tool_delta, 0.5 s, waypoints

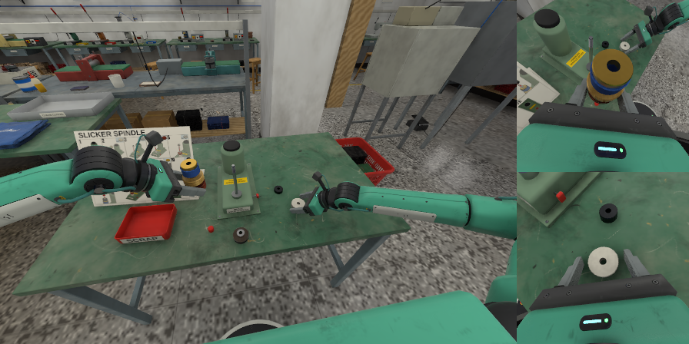R 162 591 445, -57 71 40, 57 -1 82, 78. L -174 367 339, 59 67 44, 59 0 -80, 53. Base. Head -9 43. Camera 609, 0 68 73, 100 0 0

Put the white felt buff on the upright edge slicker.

R500500500500500500466 L500500500500500500490 B500500500
